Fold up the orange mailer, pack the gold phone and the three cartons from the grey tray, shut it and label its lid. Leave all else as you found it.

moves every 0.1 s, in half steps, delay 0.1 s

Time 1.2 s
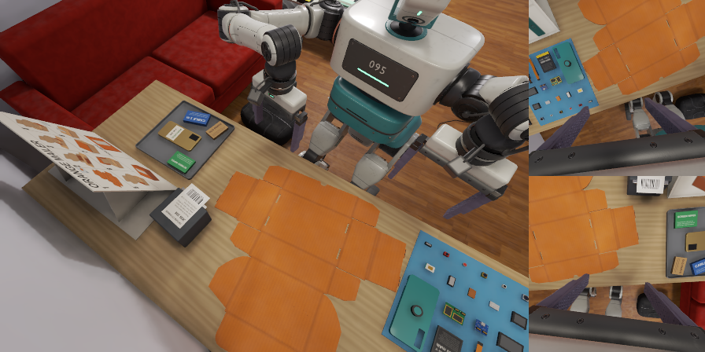C562 R510644359500600500430500571128e481603423 L590633309500600500429500571128e665566315

hold
B502500506
B507500521
R501500498 B514500538
L501502498 B518501552
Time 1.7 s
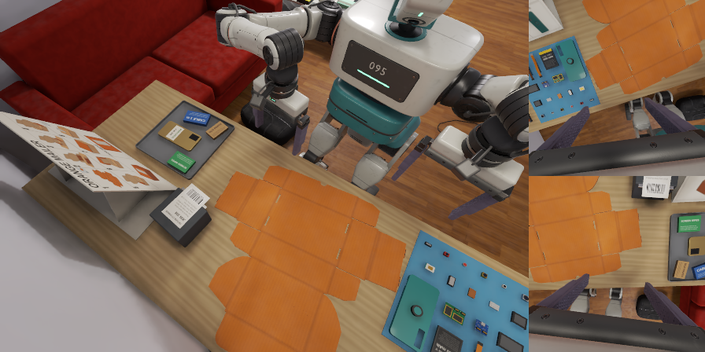C562 R511643352500600500425500567128e479603414 L595633306500600500425500566128e669566317

B520501557
R501500498 L503500499 B519501554
B515501542
B509500525
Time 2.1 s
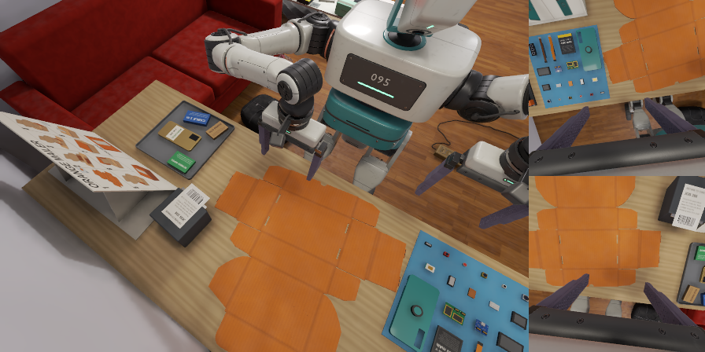C562 R518644331500600500416500554128e476603388 L608633300500600500416500554128e679567323

L499498502
R498498503 L496498502
hold
R500500500
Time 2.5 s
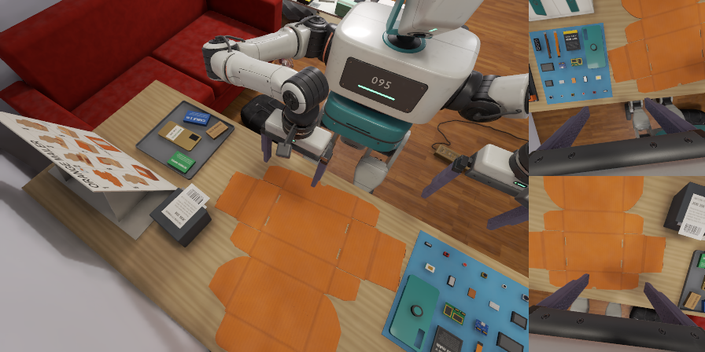C562 R518643330500600500415500553128e476603386 L608633300500600500415500553128e680566324

hold
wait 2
R504500500499502497500
R512502502501504494500
R521506503501506489500e497498505
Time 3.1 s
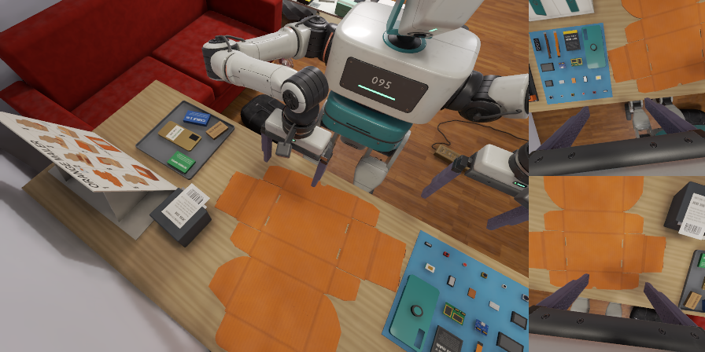C562 R519644330501600500416501554128e475603386 L608633300500600500415500552128e680566324

R532506504502510485500e495496509
R542504508502514480500e494496510
R551504511503518474500e490502513
R559502513506522469500e488500516
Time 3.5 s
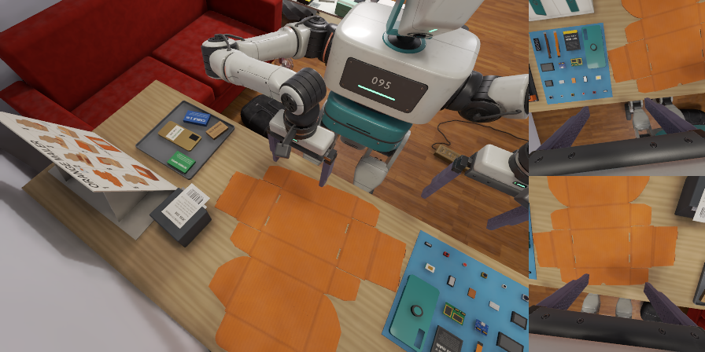C562 R527645332514599501421511561128e474603388 L608633300500600500415500552128e680566324

R567498515509526464500e486500520
R576490516514530460500e489498519
R582482517519534455500e488500521
R583470515523542451500e486502524
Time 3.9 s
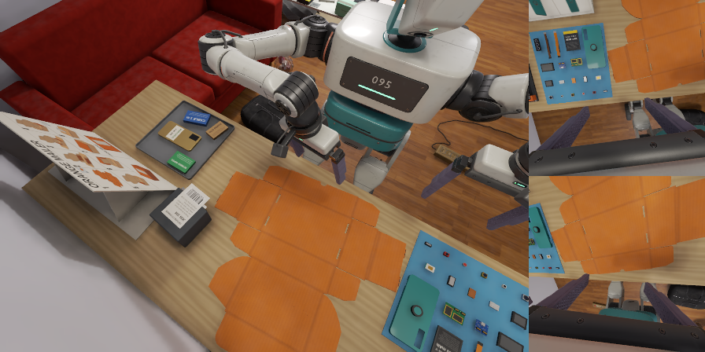C562 R543644335541591503441524577128e472602392 L608633300500600500415500552128e680566324

R585456512530548448500e484502528
R582444505536552445500e484504528
R574432496544556440500e484502532
R562422485552560437500e485500535
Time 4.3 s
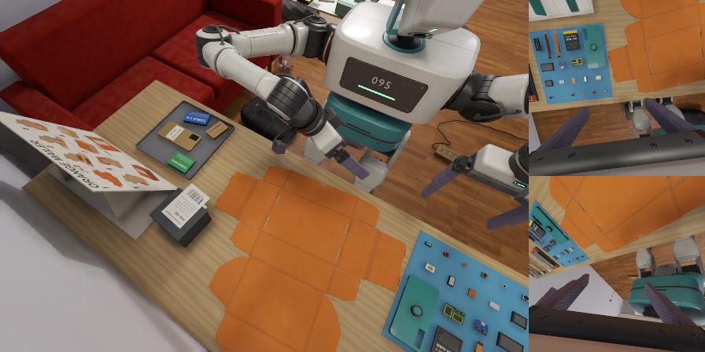C562 R561633337574567500484518597128e468602398 L608633300500600500415500552128e680566324

R546414471560562435500e485504535
R525410452569564431500e485506535
R498414435576568428500e485506538
R472426420581568426500e484508539
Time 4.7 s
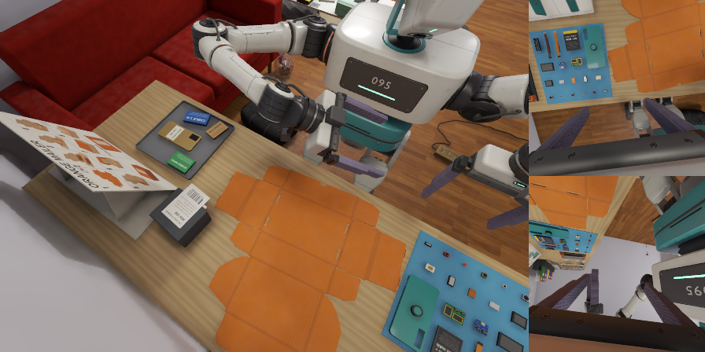C562 R569613327594523476532457584128e465602406 L608633300500600500415500552128e680567324

R446442409584568426500e487506539
R422460403584568426500e488506537
R406476403579566426500e491504532
R394488407572566426500e494500527
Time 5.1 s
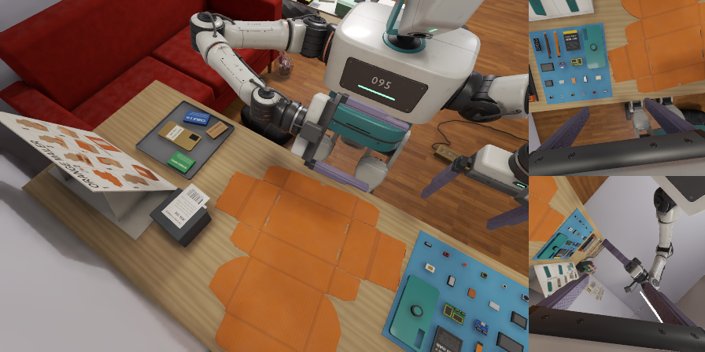C562 R556603308581501442523408530128e463603414 L608633300500600500415500552128e680566323

R384502418568564428500
R381516434565562431500
R383534451561562433500
R390552472560560435500
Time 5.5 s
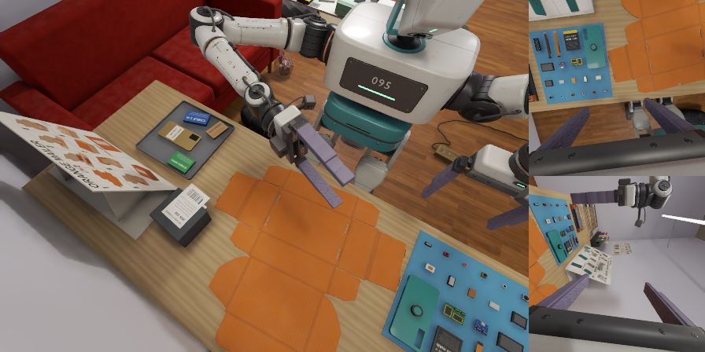C562 R530605292545505411471407480128e462603418 L608633300500600500415500552128e680566324

R397568494559558437500
R406580515559558441500
R418588534558556448500e500486512
R434592552556554451500
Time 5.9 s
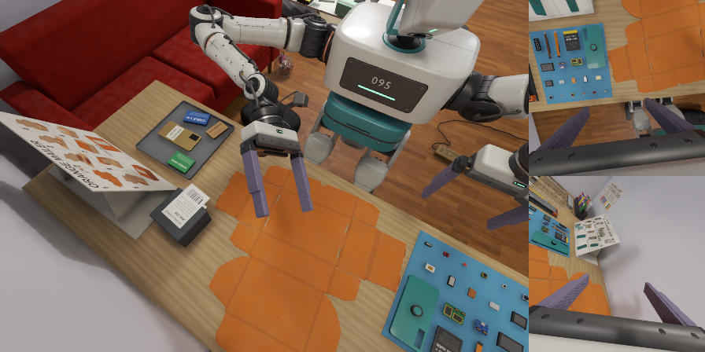C562 R509621292513534407422446469128e462602421 L608633300500600500415500552128e680566324

R447592569555552456500
R461586581553550459500
R472578590552546465500
R480568595549542470500
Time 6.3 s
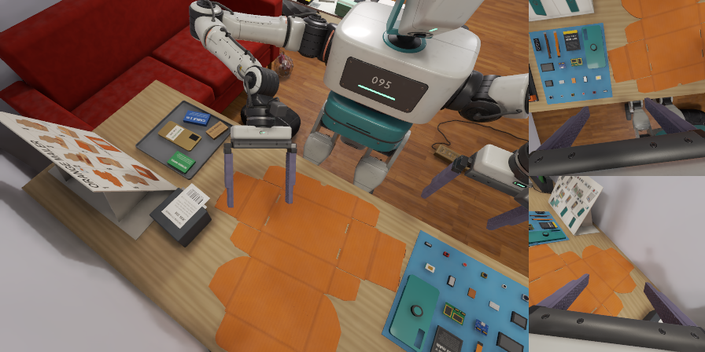C562 R498641309497567426401486491128e462601423 L608633300500600500415500552128e680566323

R488558597546540476500
R494548596545536482500
R498538593541532484500
R501528588536528489500
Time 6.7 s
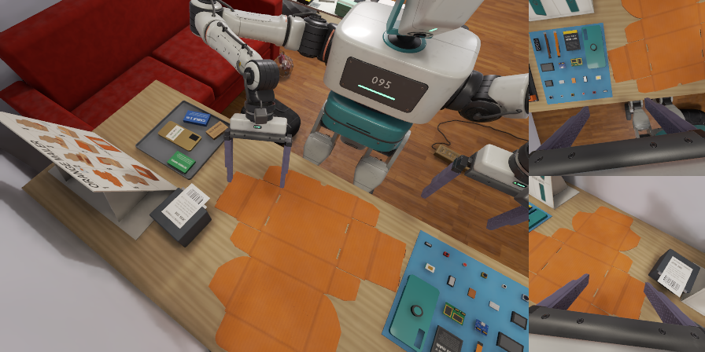C562 R496653330493589454402502519128e462600426 L608633300500600500415500552128e680566323

R501520579533524491500
R503514568529520494500e499504497
R502510557524516495500
R502506545520512497500
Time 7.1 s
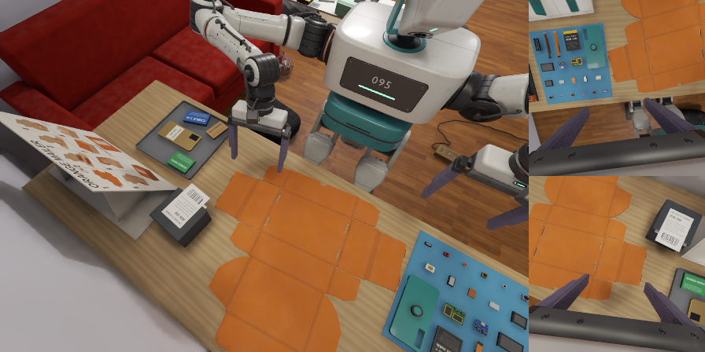C562 R496657347493597477407502537128e462600426 L608633300500600500415500552128e680566323

R501502535515508497500
R501500523510506499500
R500500512
R501502503503500499500
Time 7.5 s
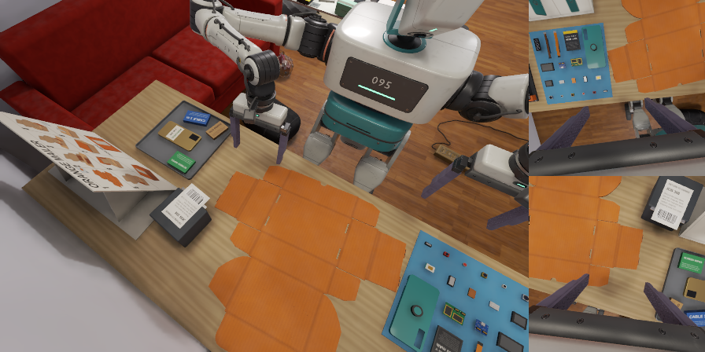C562 R497658354494599487410500543128e462600427 L608633300500600500415500552128e680566324

R500500500
hold
hold
hold
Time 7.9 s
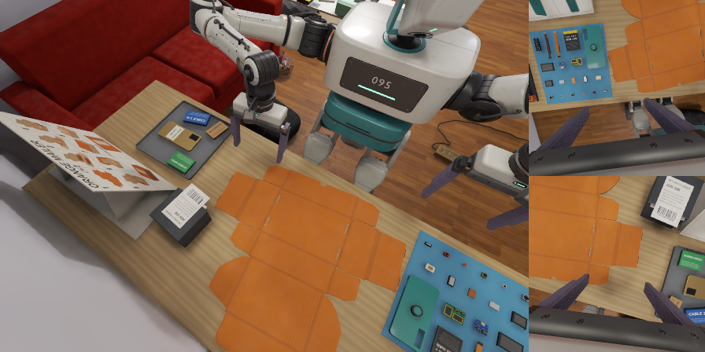C562 R497658354494599488409500543128e462600426 L608633300500600500415500552128e680566324

L501500498
L504498498499498502500
L509496496499494502500
L514496492499492502500e515504511
L518496489500492504500e518506513
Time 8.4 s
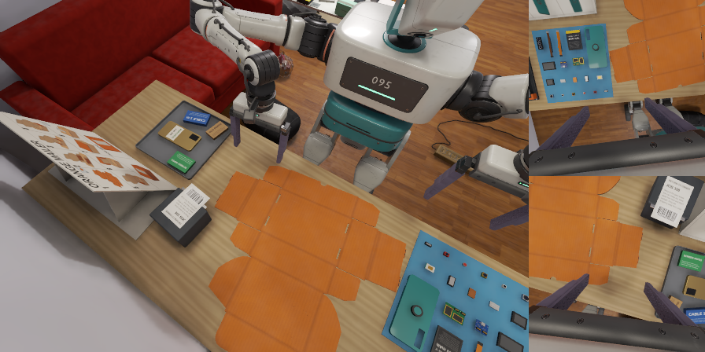C562 R497658354494599487409500542128e462600426 L610633299499600499413499549128e682567325

L519494490499490506500e524508514
L522494490499488506500e528510516
L526494487501486507500e530514517
L529494486500484509500e533520519
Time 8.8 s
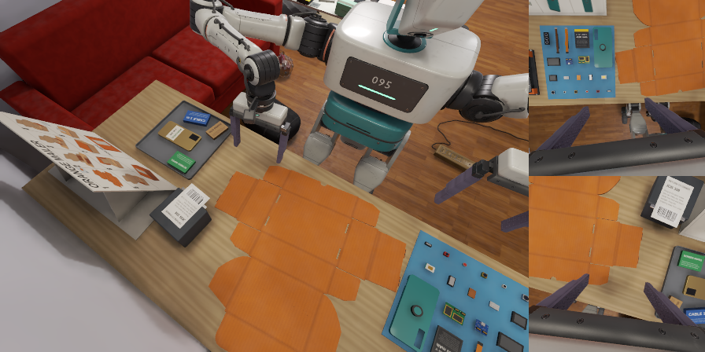C562 R497658354494599487409500542128e462600426 L615631296493600499409494541128e688570328

L530496487500484509500e535522520
R500500500 L529498489501484510500e535524520
L529498489502484513500e535530520
L528502491502484513500e536536518
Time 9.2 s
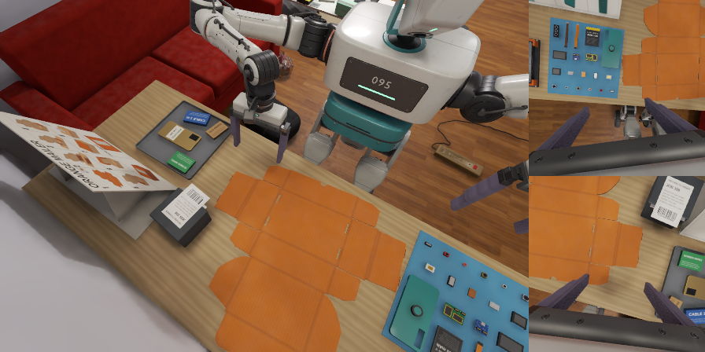C562 R497658354494599487409500542128e462600426 L622630293484599498406486530128e696576332

L526504492504484514500e535538515
L522508494505484515500e534542513
L516510496505486515500e532548509
L511514497507490516500e527550506
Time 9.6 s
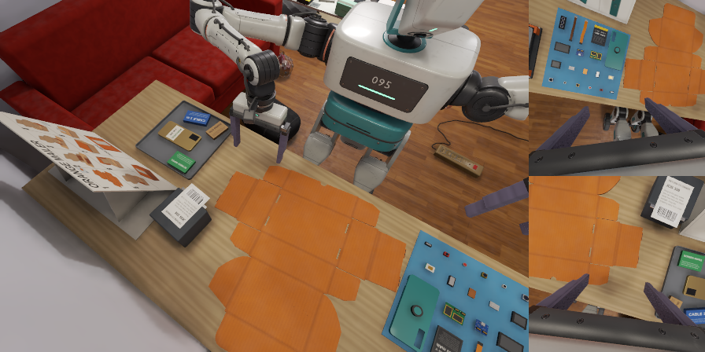C562 R497658354494599487409500542128e462600426 L626632292473596499405473518128e704586335

L504516500509490517500e522552501
L497516501509492517500e517556494
L489516503507496516500e513558489
L482518503507500516500e505556482
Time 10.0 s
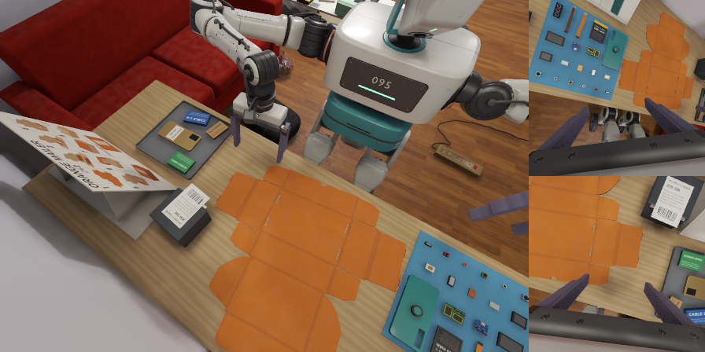C562 R497658354494599487409500542128e462600426 L626635292460592504409460510128e708599334

L474518506510502515500e501554478
L467516506509504512500e495554469
L460512509507506511500e489546466
L456510512506510510500e483540461
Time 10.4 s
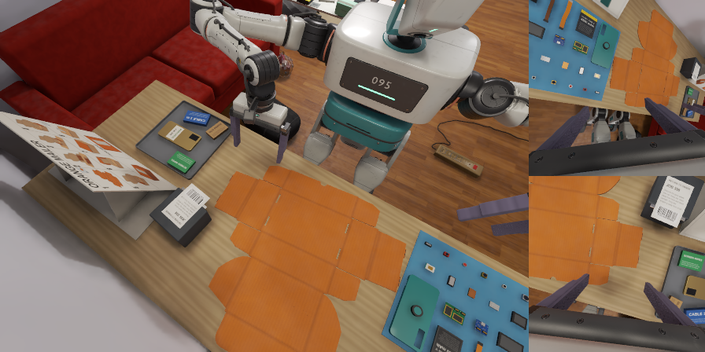C562 R497658354494599487409500542128e462600426 L619639294451586511414450510128e707610328

L453508514505512507500
L450506515504512505500e472530456
Re502498501 L449502517503514502500e467516456
L451500518500514500500e463506456
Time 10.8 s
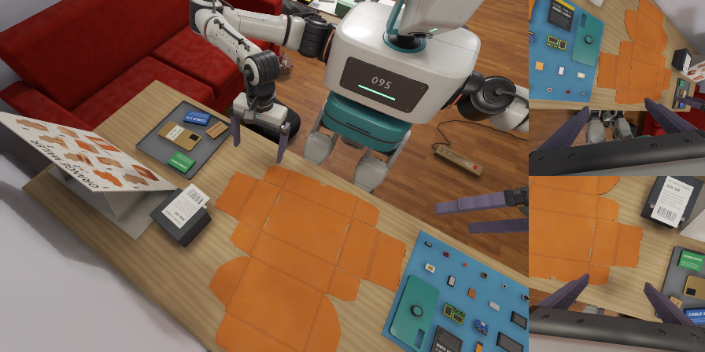C562 R497658354494599487409500542128e462600426 L608640297449584518417446516128e701616319

Re500502500 L447498520498516496500e460496454
L451498521497516494500e459488458
L461496517495514493500e461482464
L466498515492514491500e461472468
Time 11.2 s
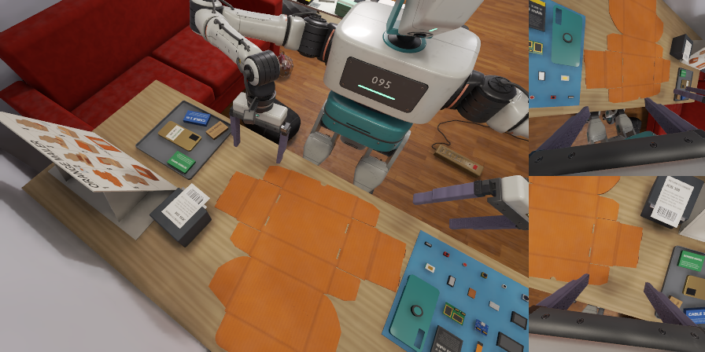C562 R497658354494599487409500542128e462599426 L598640301455587522417451527128e692614309

L469498514490512490500e466468474
L474496513488510489500e465462477
L481496510487508486500e467458481
L485498505487506486500e468456487
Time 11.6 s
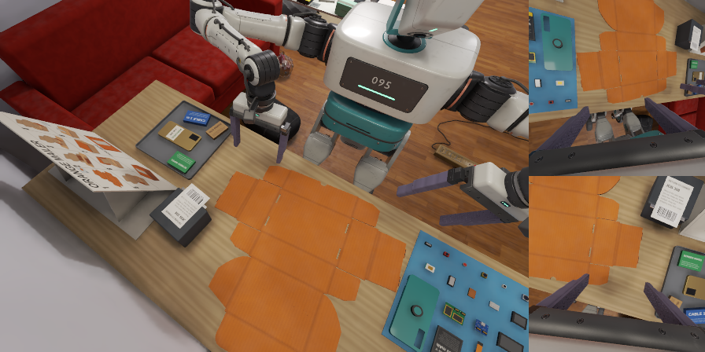C562 R497658354494599487409500542128e462600426 L592639304466592517416462538128e684606304

L489498503487506486500e473456491
L494496499486504485500e474450497
L498494496485502487500e477452501
L501494494485500487500e480458503
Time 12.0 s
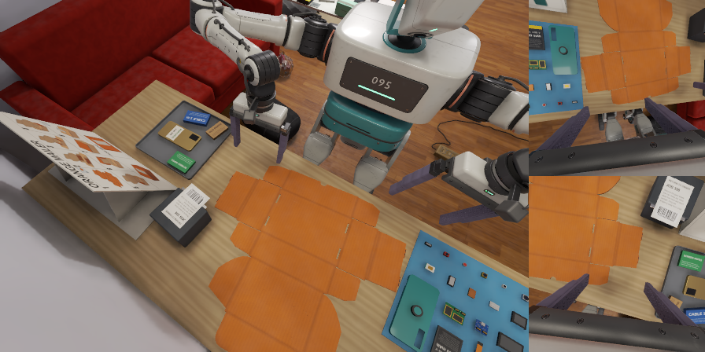C562 R497658354494599488409500542128e462600426 L591638304477597508413476544128e678595303

L505494491485500487500e483458506
L505494491486498488500e485458510
L506494490488498489500e487462511
L506492490490498490500e490466510
